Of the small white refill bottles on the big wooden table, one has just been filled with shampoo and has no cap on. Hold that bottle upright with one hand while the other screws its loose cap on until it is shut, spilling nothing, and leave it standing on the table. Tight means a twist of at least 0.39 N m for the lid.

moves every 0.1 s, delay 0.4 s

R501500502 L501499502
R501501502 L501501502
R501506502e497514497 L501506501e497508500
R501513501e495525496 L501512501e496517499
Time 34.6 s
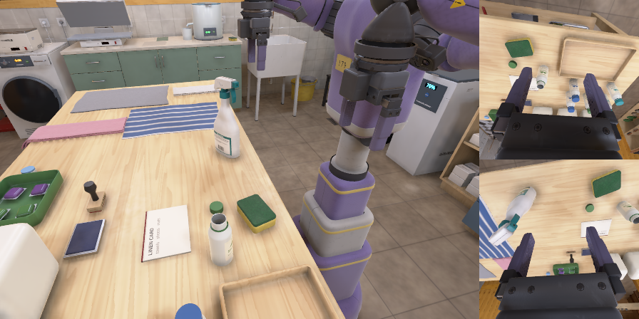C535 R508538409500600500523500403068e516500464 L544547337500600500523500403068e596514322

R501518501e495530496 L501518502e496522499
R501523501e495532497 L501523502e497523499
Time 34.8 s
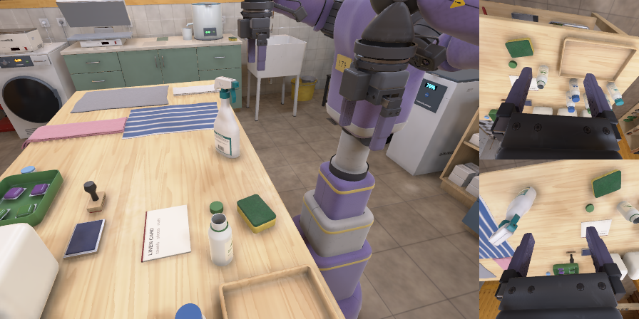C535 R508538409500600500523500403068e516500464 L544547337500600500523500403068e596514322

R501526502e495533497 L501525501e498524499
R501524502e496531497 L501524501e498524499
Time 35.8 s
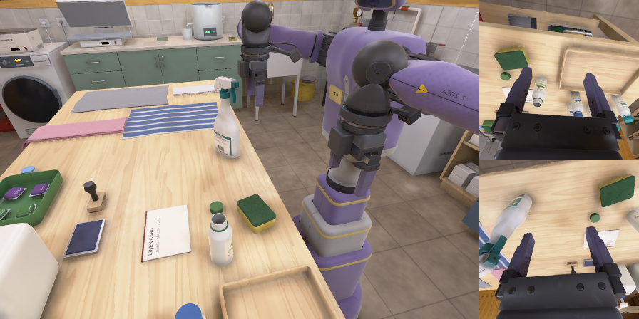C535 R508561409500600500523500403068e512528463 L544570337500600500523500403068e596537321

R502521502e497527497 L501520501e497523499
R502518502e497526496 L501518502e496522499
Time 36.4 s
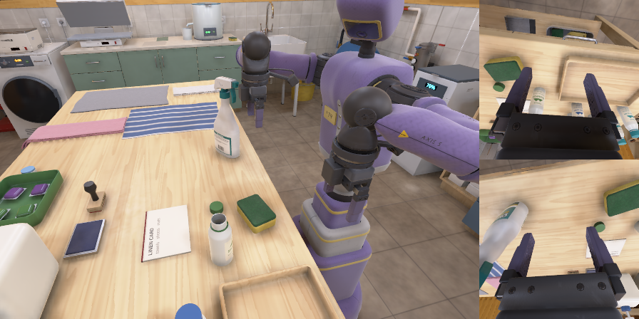C535 R508576409500600500523500403068e510547462 L544584337500600500523500403068e596552321

hold
hold
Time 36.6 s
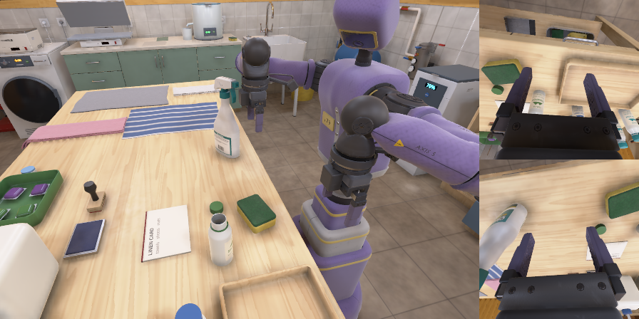C535 R508578409500600500523500403068e509552461 L544587337500600500523500403068e595557321

hold
R500496497500493501500e501494495 L493502501499507501500
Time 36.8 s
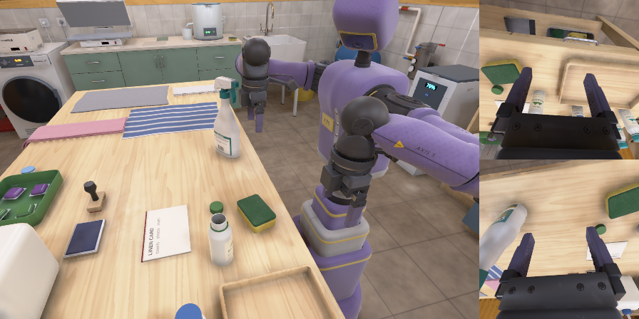C535 R508578409500600500523500403068e509553461 L544587337500600500523500403068e595558321

R500491492500484502500e503484493 L485505501498515503500
R498490486500474503500e505476489 L478507500495524508500
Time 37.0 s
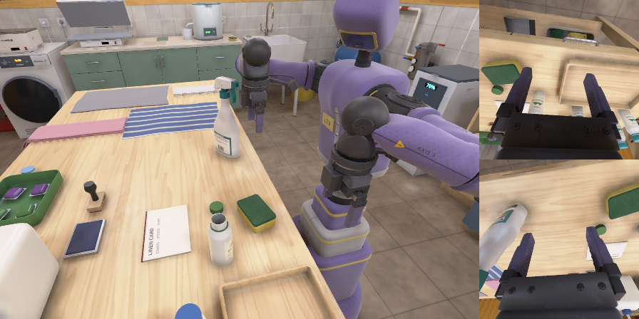C535 R509578409500600500523500403068e509553461 L544587337500600500523500403068e595558321

R496491482500467504500e507473487 L474507500492532512500
R496494481501464505500e509473485 L474507500489536513500
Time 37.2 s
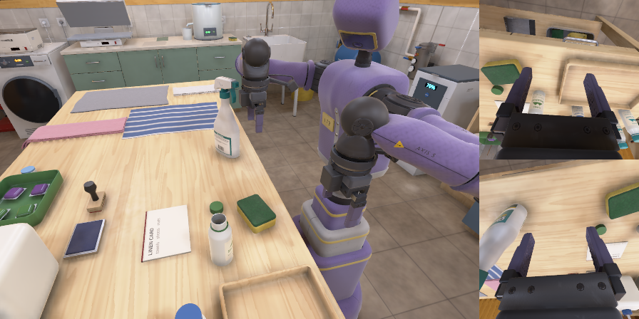C535 R508578409500600500524500403068e509553461 L544587337500600500522500402068e595558321

R495498481501463506500e507485483 L476507500486537513500
R493500480502463505500e504498479 L478505500483537513500
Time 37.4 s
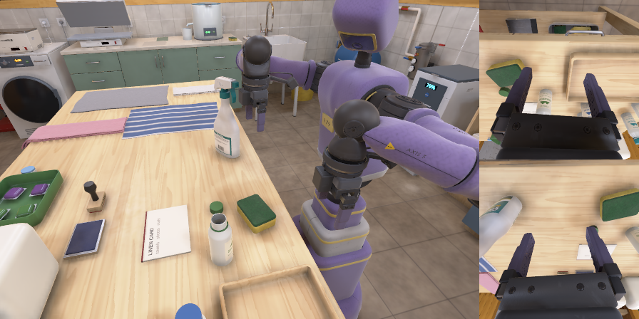C535 R508576406498600500539501408068e510549459 L540589337497600498508499400068e593558321

R493502481503463505500e503502479 L479504500482536512500
R493504481503463505500 L480504500480534511500
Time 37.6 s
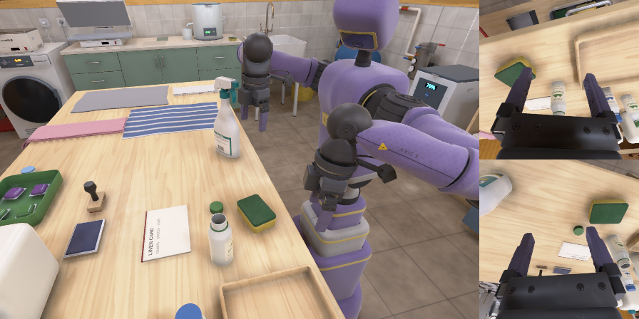C535 R507574402495600500562503421068e511543457 L533590337486599494482492402068e591557321

R493506482504463506500 L482503501477533510500
R492508482505464506500 L483502501475532509500
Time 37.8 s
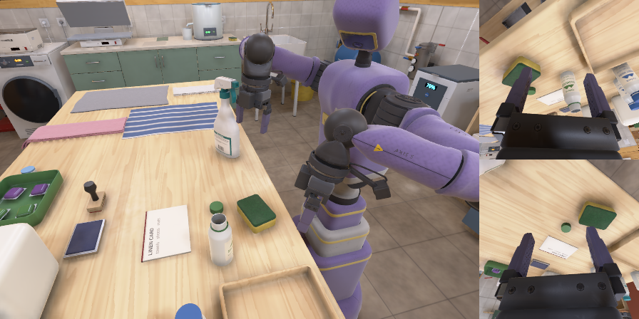C535 R506574398492600500577506436068e513539453 L529592336477597490463482409068e591558321

R492509483505464506500 L484502501473531509500
R492510483506464505500 L484502501471530508500
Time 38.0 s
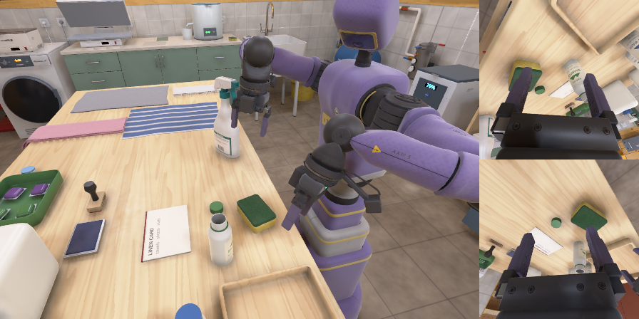C535 R503575392488599500594512467068e513540449 L523593336462591485438463430068e592558321

R491511484507464505500 L485502502470528507500
R491513485507464506500 L486501503468526506500
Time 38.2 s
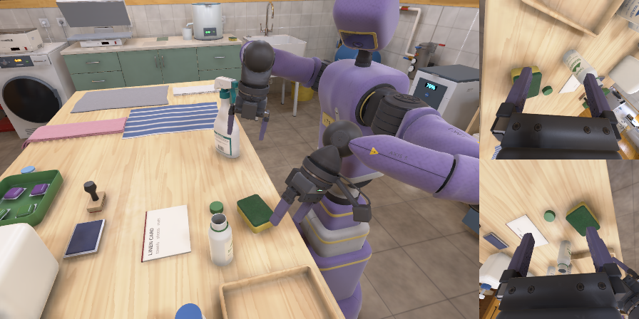C535 R501576388484599499599516495068e514540445 L519594336451585480427448455068e592559321

R491515486508465506500 L487500504466524505500
R490517486509465505500 L488501504464522505500
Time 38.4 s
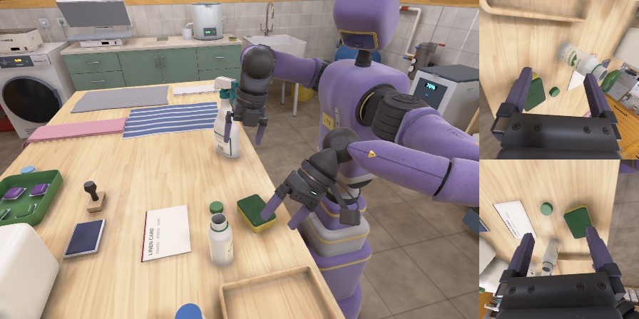C535 R499578384480598499596519522068e515542441 L515595336441577475424436485068e593560321

R490519487509464505500 L488501505464520504500
R490521489509465505500 L489500506463517504500
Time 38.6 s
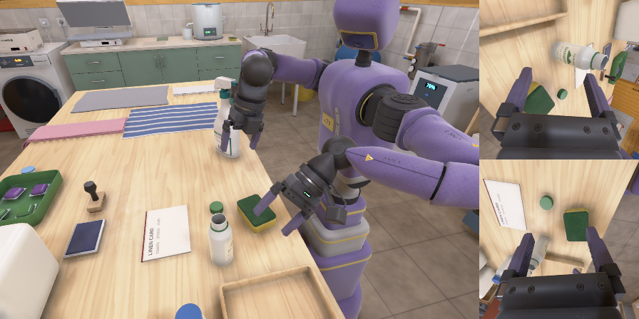C535 R496581380477597499585520548068e516543437 L512595336431567472428433515068e593560321

R489524492510465504500 L490500507462515504500
R489527495510467503500 L492499508463512503500
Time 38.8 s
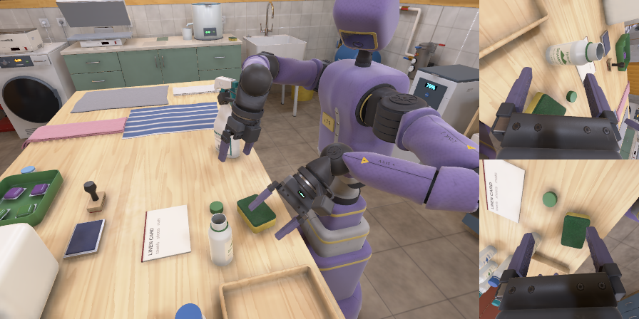C535 R494584377474597499568519570068e517545434 L509596337424556469436438545068e591561321

R490529499508471502500 L494499509467509502500
R493524502506480501500 L496499508477505502500e486506501
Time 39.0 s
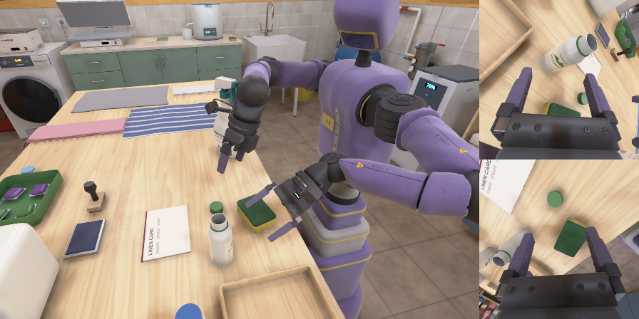C535 R492587374472596499552516584068e518548430 L507596337418547467444448564068e590563321

R496516503504488501500 L498499506486503501500e489502501
R499508503501494501500
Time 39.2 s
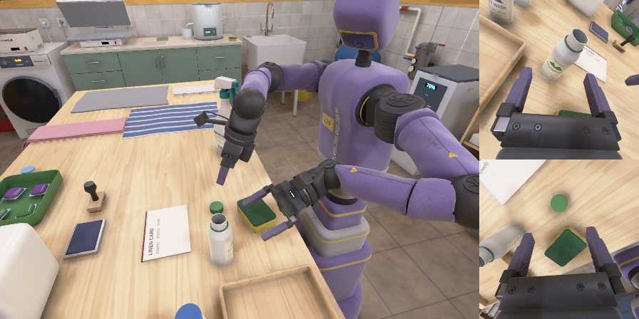C535 R489594372469595499522508597068e519551428 L504596339412531465456473586068e587565321

L501499502
L501499502500500501500
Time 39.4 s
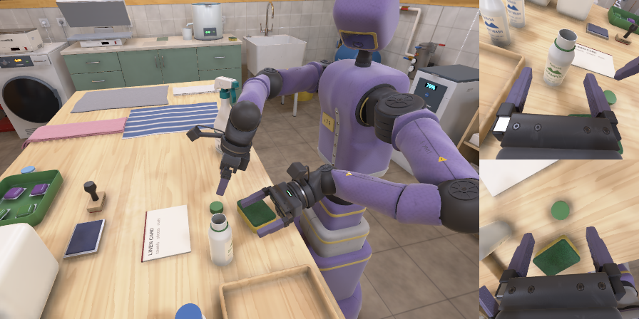C535 R486601372469595498502502600068e519554427 L502597341409522464461493592068e584567321

hold
hold
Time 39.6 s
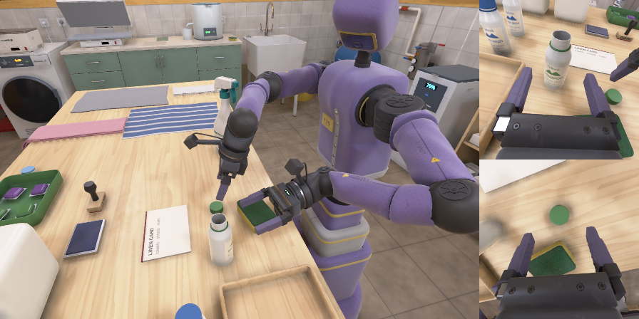C535 R485603372468595499495500600068e519557426 L502596341409518463463500593068e582568321

hold
hold
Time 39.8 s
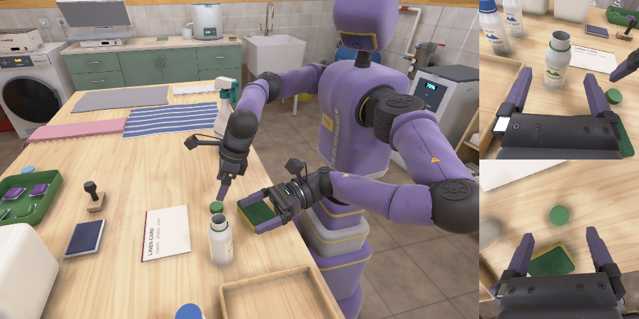C535 R485604372468595498494500600068e519557427 L502596342409518464463500593068e581568321

R502499503 L502499502
R503498504 L502498502
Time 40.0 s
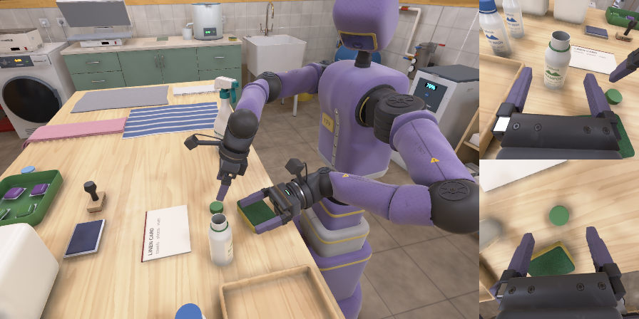C535 R485604372468595498494500600068e519557427 L502596342408517464463500593068e581568321

hold
R502499503
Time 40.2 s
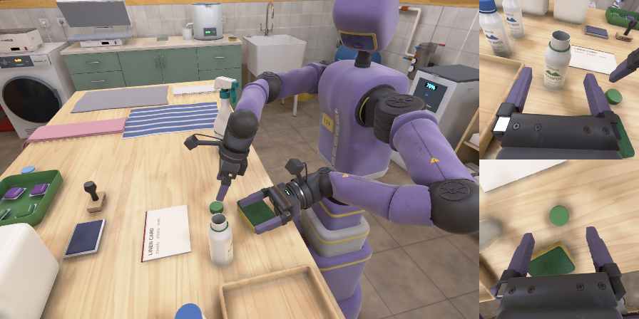C535 R485604372468595498494500600068e519557427 L502596342408517464463500593068e581568321

L501499502
hold
